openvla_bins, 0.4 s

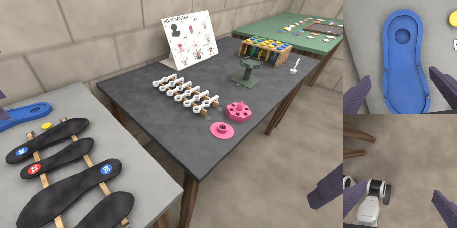R 332 171 290, 0 75 66, 96 18 -20, 128. L -610 -31 593, -9 67 74, 62 62 -49, 114. Base. Camera 440, 0 -75 -66

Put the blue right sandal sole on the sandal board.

128 128 128 128 128 128 255 127 152 151 128 128 128 226 128 128 128
